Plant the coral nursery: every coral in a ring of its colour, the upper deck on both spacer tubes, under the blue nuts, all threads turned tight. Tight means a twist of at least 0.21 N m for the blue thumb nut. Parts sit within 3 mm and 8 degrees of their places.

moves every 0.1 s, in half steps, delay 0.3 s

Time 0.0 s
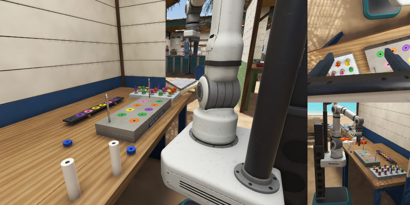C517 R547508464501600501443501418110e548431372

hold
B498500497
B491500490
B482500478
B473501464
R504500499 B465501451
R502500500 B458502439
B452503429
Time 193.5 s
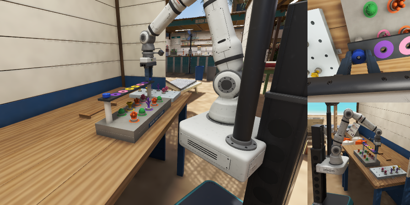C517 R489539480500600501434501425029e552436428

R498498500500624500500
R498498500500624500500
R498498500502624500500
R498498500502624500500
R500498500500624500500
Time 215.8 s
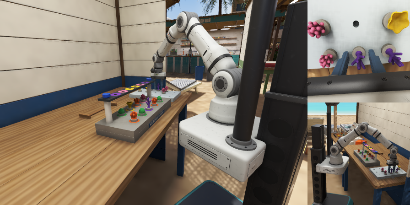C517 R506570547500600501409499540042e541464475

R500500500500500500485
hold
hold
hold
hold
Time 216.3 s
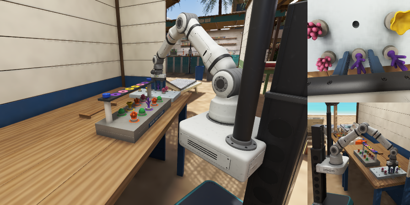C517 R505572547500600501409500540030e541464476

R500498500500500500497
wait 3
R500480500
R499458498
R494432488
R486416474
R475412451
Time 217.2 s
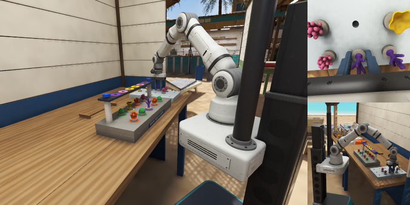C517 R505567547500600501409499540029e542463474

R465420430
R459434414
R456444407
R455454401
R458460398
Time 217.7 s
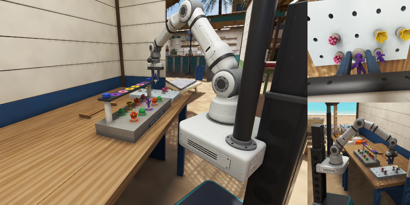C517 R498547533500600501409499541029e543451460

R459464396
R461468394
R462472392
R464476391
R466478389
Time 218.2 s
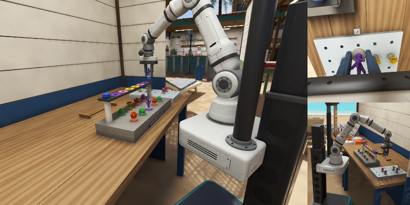C517 R486537507500600502409499541029e545442443

R468480390
R468480390
R469482388
R469484388498500500500
R471486386
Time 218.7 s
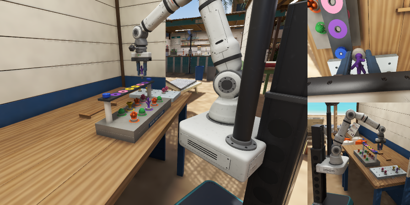C517 R477531478500600502409499541029e548437428

R469486388
R469488388
R469488388
R471490388
R469490388
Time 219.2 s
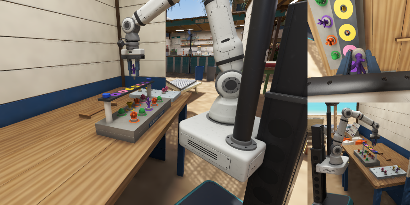C517 R469528448500600501409499541029e550435418

R467490387
R466492389
R467494396
R473494415
R481496442
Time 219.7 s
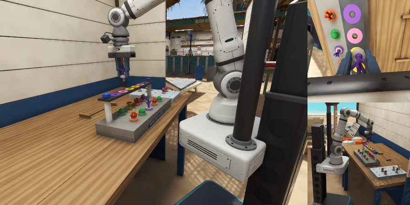C517 R460525419500600501409499541029e548435411

R490498471
hold
hold
R500500500
R500502500
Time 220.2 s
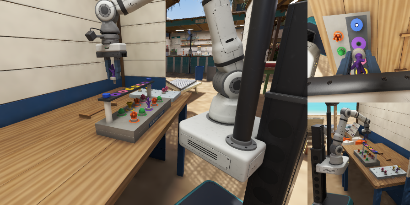C517 R456524406500600501409499541029e544436408

R500514500
R500530500
R500544500
R500550498
R500542500
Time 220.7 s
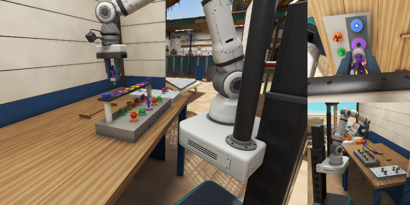C517 R456527406499600500409499541029e543436408

R500534500
R500528500
R500526500
R500516500
hold
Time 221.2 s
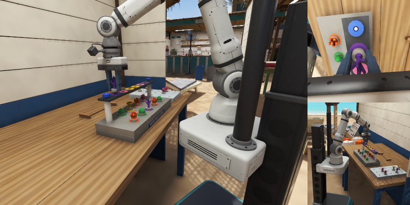C517 R456538406499600500409499541029e539438408

hold
R500498500500500500514
hold
hold
hold
hold
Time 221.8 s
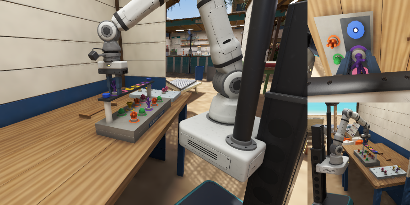C517 R456540406499600500409499541036e539438408

hold
R500480500
R502456500
R503426503
R506408510
R514402528
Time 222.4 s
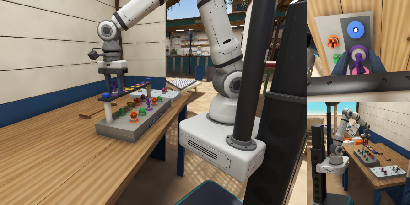C517 R456539406499600500409499541043e539438408

R525412551
R534436576
R541462590
R545484599
R548500602
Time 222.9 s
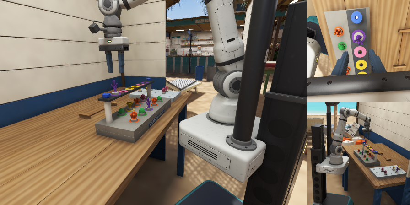C517 R460515413499600500409499541043e552434410

R548512602
R548520602
R546526601
R547530599
R545534597
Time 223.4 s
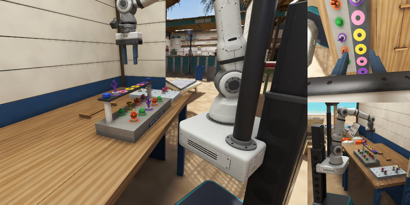C517 R471512436499600500409499541043e559432414

R545536597
R545540597
R545542597
R543544596
R543546596
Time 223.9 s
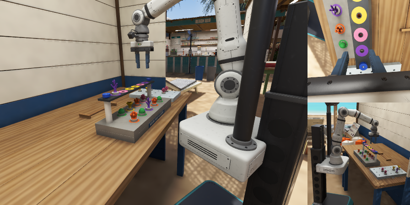C517 R483520462500600500409500541043e560432418

R544546594
R544546594
R542546594
R542548594
R542550592
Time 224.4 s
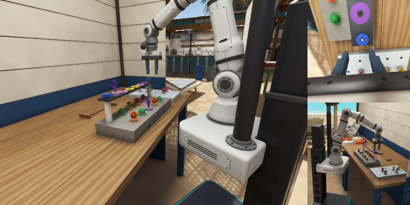C517 R497533489500600500409500541043e555435431

R544550591
R543548590
R540546585
R529538568
R520528546
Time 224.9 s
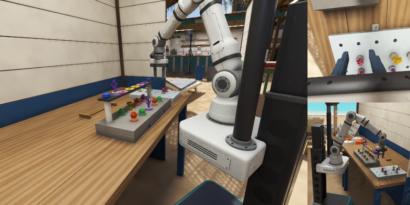C517 R507544511500600500409500540043e552440444

R511514523
hold
hold
hold
hold
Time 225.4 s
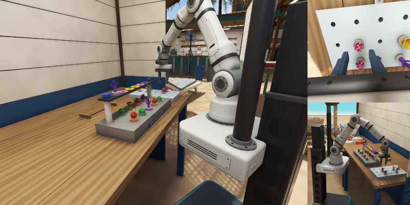C517 R514553527500600500409500540043e551446456

R500520498
R500544498
R500568498
R500576500
R500564500
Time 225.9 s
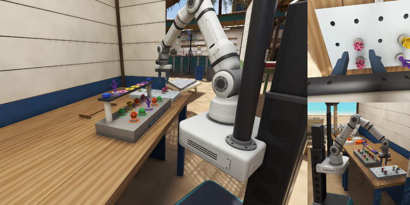C517 R514556526500600501409500540043e550447458

R500544500
R500520500
hold
hold
R500498500500500500485
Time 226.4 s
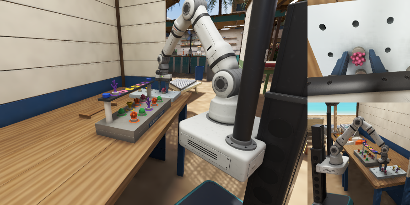C517 R514571526500600500409500540043e547452464

hold
R500500500
hold
hold
hold
R500500498500500500497
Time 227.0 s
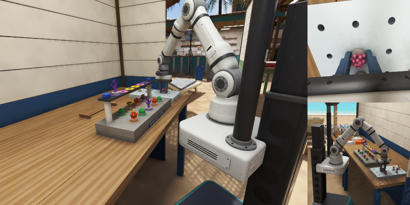C517 R514571527500600501409500540032e547452464

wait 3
R500482500
R500462500
R497436497
R494418490
R489406477
R482404461
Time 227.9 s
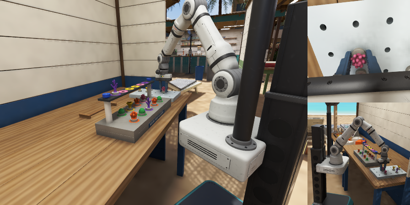C517 R514566526500600501409500540031e548449460

R474412445
R467422431
R463434421
R460444415
R457454410
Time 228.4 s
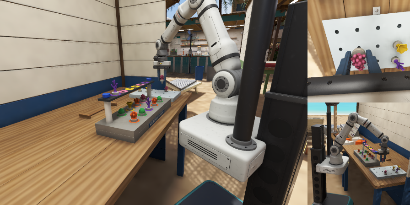C517 R509543517500600501409500541031e553440445

R456460407
R455468405
R455474403
R455478403
R455482403
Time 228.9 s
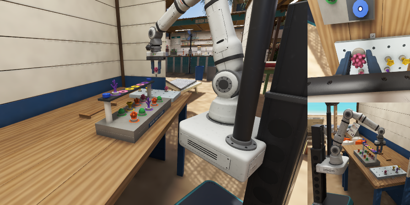C517 R498530494500600501409500541031e556435429

R453486403
R453488401
R453490401
R453494401
R452496400
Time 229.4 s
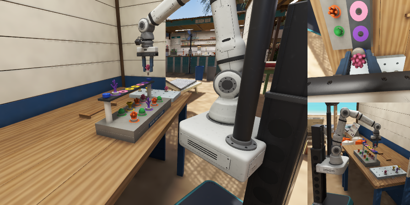C517 R487525471500600501409500541031e558433421

R452496400
R452498400
R453502401
R453504403
R456502409
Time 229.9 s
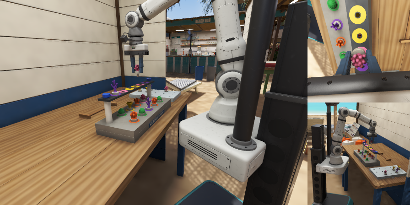C517 R475523445500600501409499541031e557433416

R466502428
R475502451
R488502474
hold
R500500500
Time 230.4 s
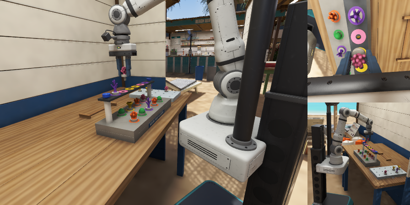C517 R463524420500600501409499541031e550434411

hold
R500502500
R500514500
R500530502
R500544502
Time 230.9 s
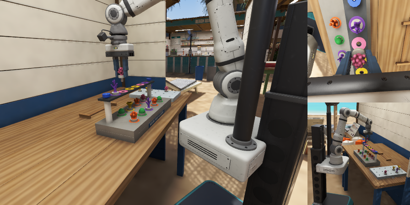C517 R461524418500600500409499541031e549434411

R500548500
R500542500
R500536500
R502530500
R502524500
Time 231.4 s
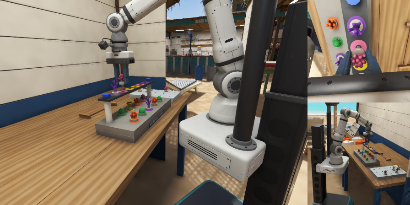C517 R461534418500600500409499541031e545436411

R500514500
R500506500
hold
hold
R500502500500500500512
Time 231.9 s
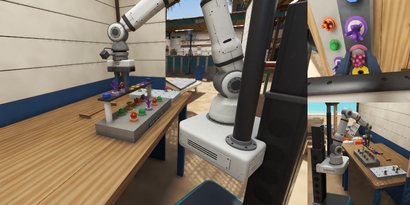C517 R461540418500600500409499540031e543436412

hold
hold
hold
hold
R500498500
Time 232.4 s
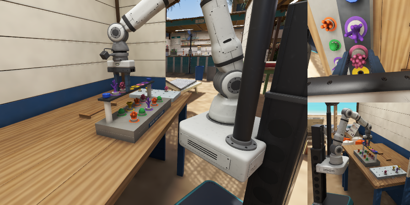C517 R461540418499600500409499540043e543436412

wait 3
R500480500
R501458502
R503428507
R504412517
R507410541
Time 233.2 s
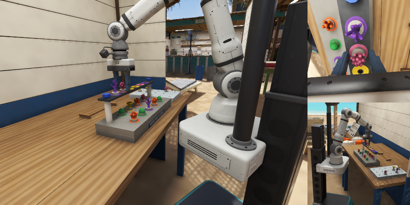C517 R461537418499600500409499540043e544436412

R511424566
R514450588
R517476601
R518498607
R518512609
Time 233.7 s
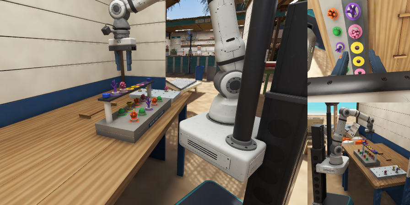C517 R464516431499600500409499541043e553434414

R518522609
R518528607
R518534605
R517538603
R517540603
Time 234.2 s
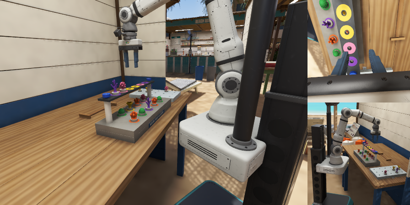C517 R469519459499600500409500541043e550435421

R517540603
R517542601
R517544601
R517544601
R517544601
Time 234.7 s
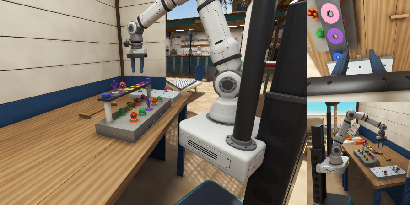C517 R474529486500600500409500541043e544439433

R517544601
R517542601
R517542601
R518542599
R518542599
